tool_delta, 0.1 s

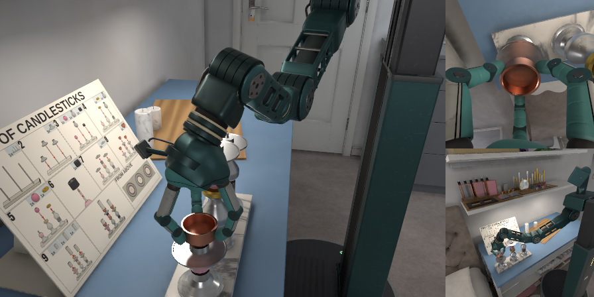R -34 376 474, 0 100 0, 79 0 61, 52, tips 0 -34 152, 30 17 152, -30 17 152. Base. Camera 1285, 0 45 89, 100 -1 0

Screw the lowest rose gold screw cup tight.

R500500500500500547485t500506499i490495497m510494497 B500500500
